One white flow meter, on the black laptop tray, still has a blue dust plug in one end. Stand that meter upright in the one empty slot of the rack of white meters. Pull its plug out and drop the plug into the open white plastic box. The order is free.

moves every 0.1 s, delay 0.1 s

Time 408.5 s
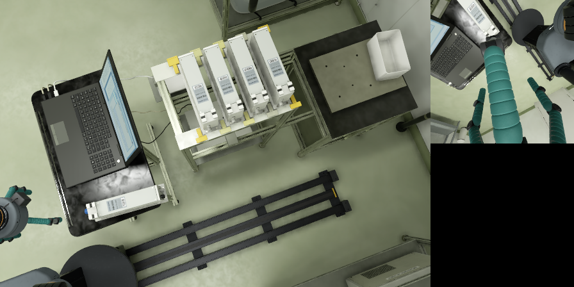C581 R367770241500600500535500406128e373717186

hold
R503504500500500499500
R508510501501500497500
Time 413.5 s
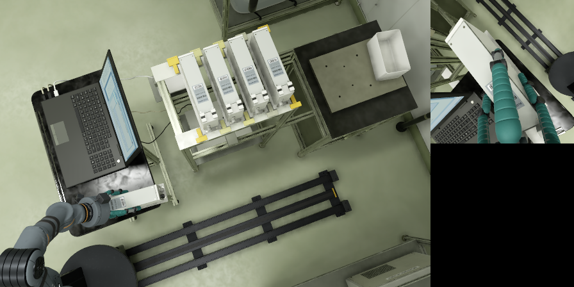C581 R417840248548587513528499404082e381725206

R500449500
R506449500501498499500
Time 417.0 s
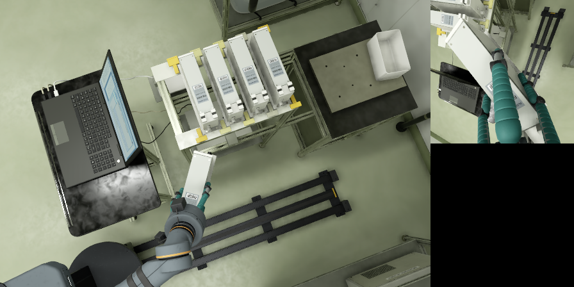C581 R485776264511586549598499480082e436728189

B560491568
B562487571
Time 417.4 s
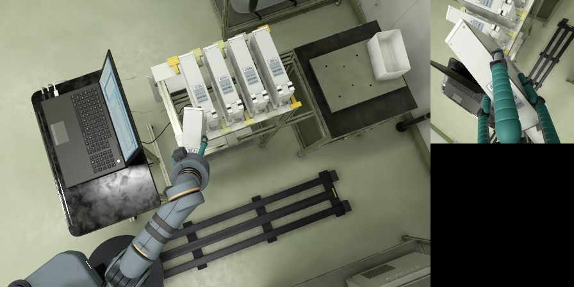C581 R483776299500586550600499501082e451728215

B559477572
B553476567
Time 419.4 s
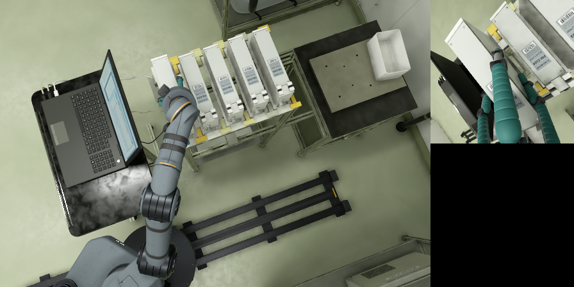C581 R464800344483586548594500535082e465731250

R496530507
R497523503
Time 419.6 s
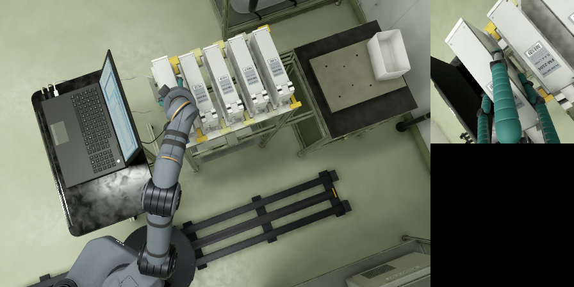C581 R463809347482586548594500535082e465734254

R498514499
R499507498
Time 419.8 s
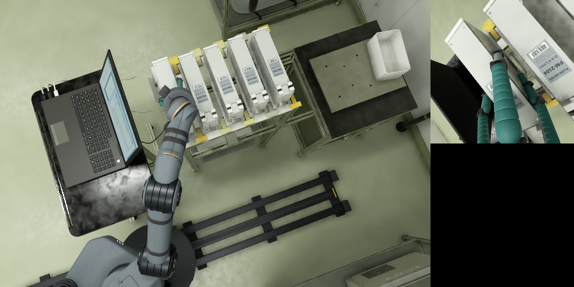C581 R463815348483586548594500535082e465736256

R500502498499500500500
hold
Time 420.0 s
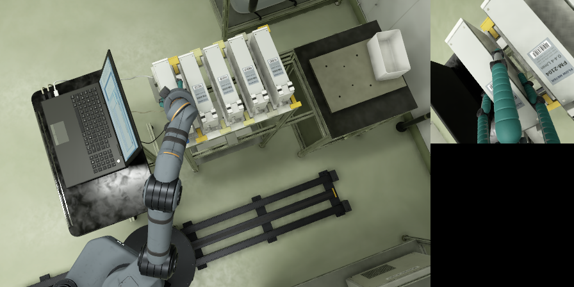C581 R463816348483586547594500535082e465737257

hold
R500495497
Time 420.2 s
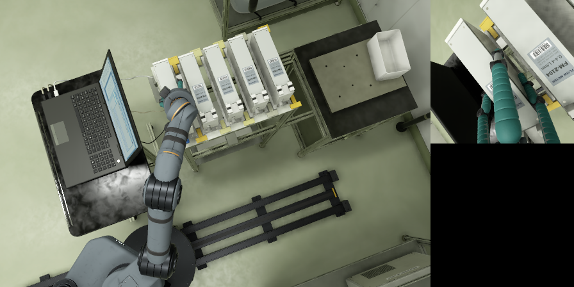C581 R463816348483586547594499535082e465737257

hold
R500498498
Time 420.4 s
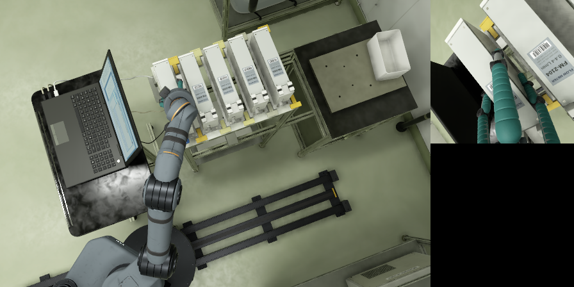C581 R463816348483586547594499535082e465737257

R500500498
R500502498499500500500
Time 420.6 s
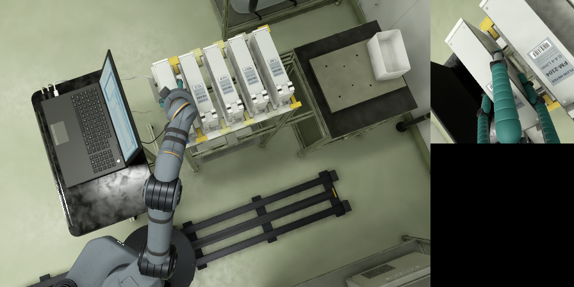C581 R463817348483586547594499535082e465737257

R500503497
R499502498
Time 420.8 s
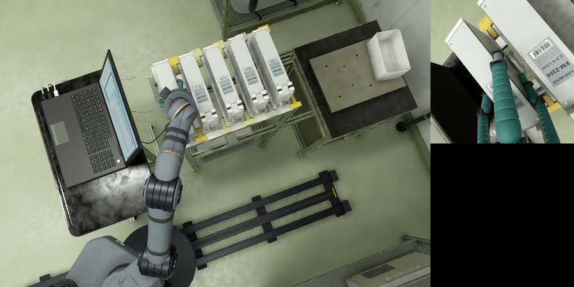C581 R463819348483587547594499535082e465738257

R499501498
hold
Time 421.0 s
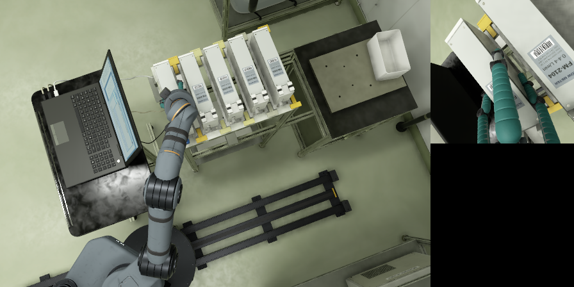C581 R463820348483587547594500535082e465738258

R500498498
R500498498
hold
R500496499
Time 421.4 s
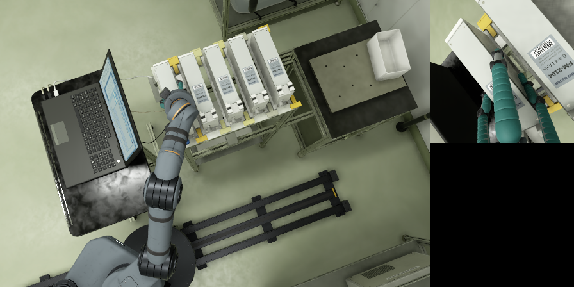C581 R463820348483587547594500535082e465738258

hold
hold
R500496498
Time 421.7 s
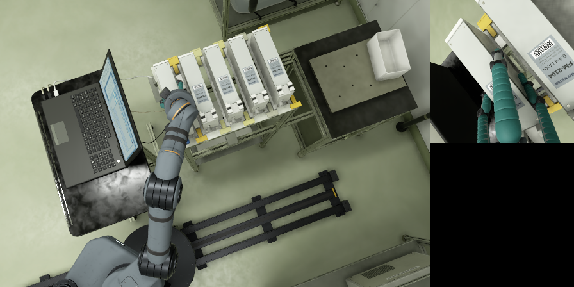C581 R463820348483587547594500535082e465738258

R500499499500500500514
hold
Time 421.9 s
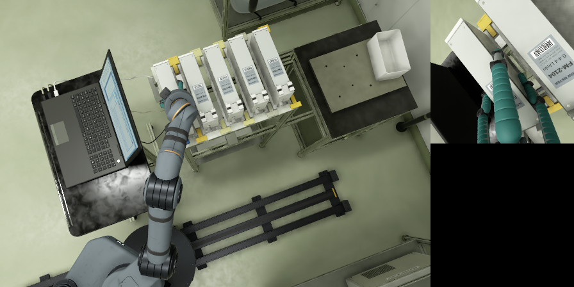C581 R463820348483587547594500535082e465738258

hold
hold
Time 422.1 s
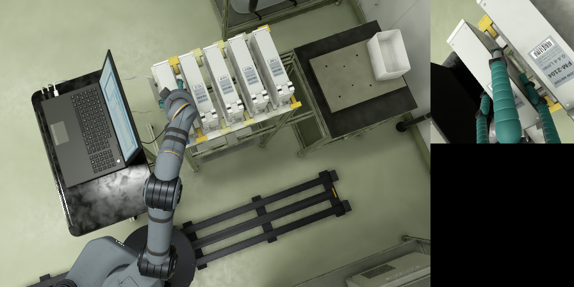C581 R463819348483587547594499535093e465738258

R500502499
R501494495501500500500
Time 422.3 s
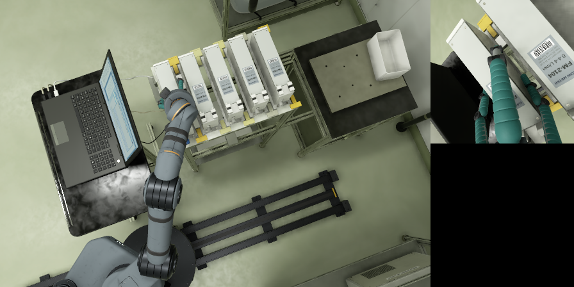C581 R463819348483587547594500535096e465738258

R503483491503500501500
R505469486505500502500
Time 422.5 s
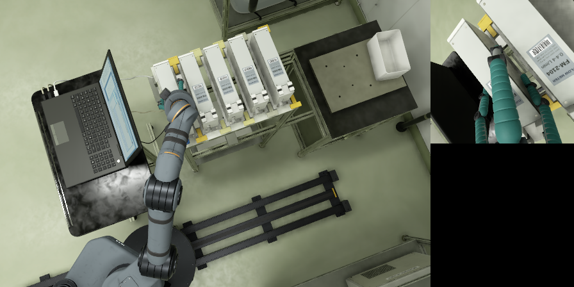C581 R463817347483586548594499535096e466737257

R508458482506500503500
R509454478507501504500
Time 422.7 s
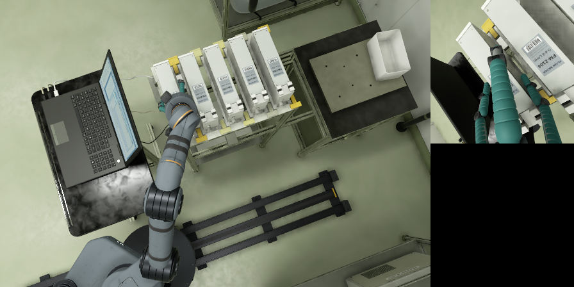C581 R465807343481583553594499535096e467731247

R509456475507502506500
R510468469507506512500
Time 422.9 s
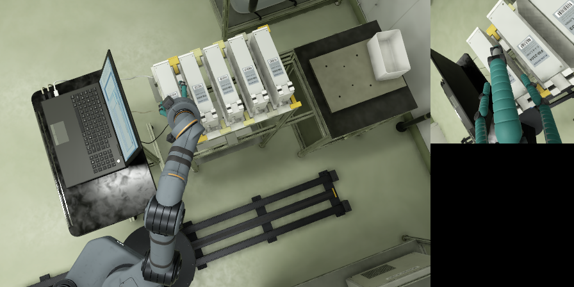C581 R467799339480580557594500533096e468729242

R511482464507510518500
R511494462507513522500
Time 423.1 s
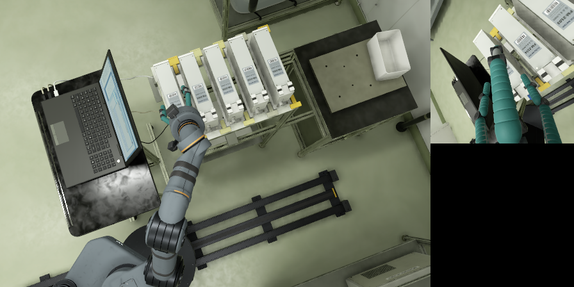C581 R469793331476574563596508528096e470725233

R510501463506514522500
R509506466505513523500
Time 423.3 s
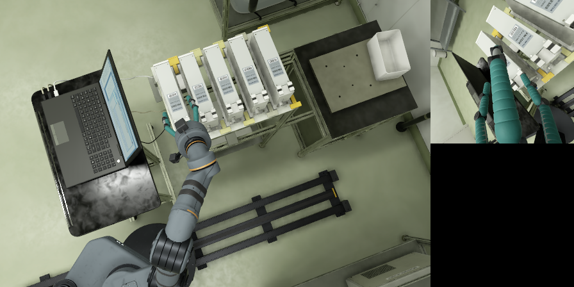C581 R472792321471564571595526516096e475722217

R508510469505512524500
R507514473504511524500
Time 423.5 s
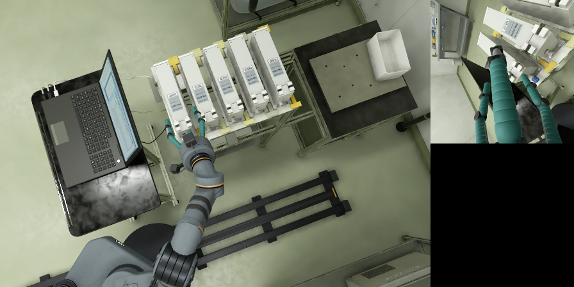C581 R474794314467555577590542508096e478723211

R506516476503510524500
R504518479502509524500
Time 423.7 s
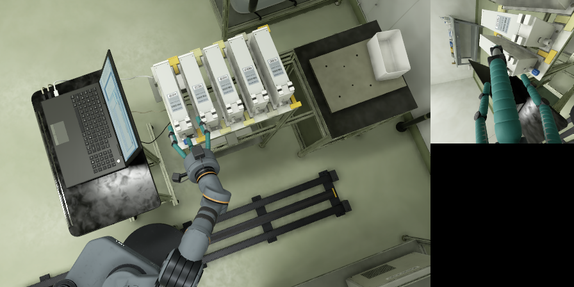C581 R475797310465549580584554504096e479723210

R503519482502509525500
R503521484502508525500
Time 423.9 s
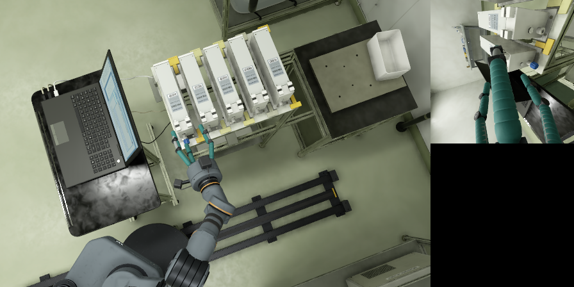C581 R476802305462539584569572498096e485728210

R502522485502507525500
R501524487502506526500
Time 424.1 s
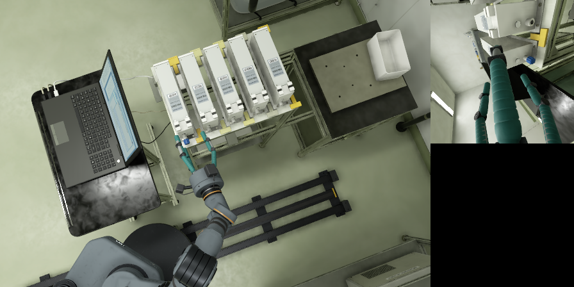C581 R476807301461530587554584496096e490733212

R501525488502506526500
R501526489501506525500
